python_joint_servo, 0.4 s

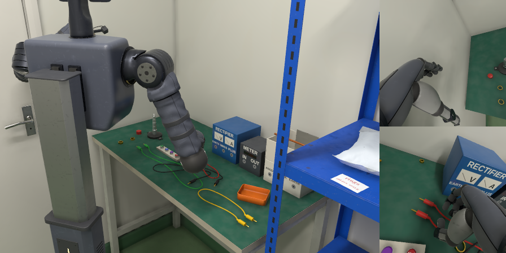R joints 1 24 -29 105 -20 -73 91, 492 -232 49, 29 12 -95, 66 -74 10, 9, tips 18 30 107, 18 64 108, 7 43 74, -10 40 66, -21 39 60. L joints 59 45 -35 111 50 -100 40, 561 253 403, 0 0 -100, -100 0 0, 96, tips 15 12 123, 21 -106 124, 4 -106 125, -13 -107 122, -28 -104 102. Torso joints 873. Base. Camera -917 -641 785, 88 27 -39, 29 -96 0
right.servo_j([0.009, 0.414, -0.504, 1.841, -0.354, -1.267, 1.585])
right.gripper.move(0.009)
right.move_thumb(0.018, 0.030, 0.107)
right.move_index(0.018, 0.064, 0.108)
right.move_middle(0.007, 0.043, 0.074)
right.move_ring(-0.010, 0.040, 0.066)
right.move_little(-0.021, 0.039, 0.060)
left.servo_j([1.038, 0.789, -0.603, 1.939, 0.878, -1.753, 0.693])
left.gripper.move(0.096)
left.move_thumb(0.015, 0.012, 0.123)
left.move_index(0.021, -0.106, 0.124)
left.move_middle(0.004, -0.106, 0.125)
left.move_ring(-0.013, -0.107, 0.122)
left.move_little(-0.028, -0.104, 0.102)
torso.move(0.873)
base.move(0.000, 0.000, 0.000)

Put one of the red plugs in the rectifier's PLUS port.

right.servo_j([0.017, 0.391, -0.510, 1.820, -0.385, -1.280, 1.601])
right.move_ring(-0.010, 0.040, 0.065)
right.move_little(-0.022, 0.039, 0.059)
left.servo_j([1.037, 0.790, -0.602, 1.938, 0.879, -1.752, 0.691])
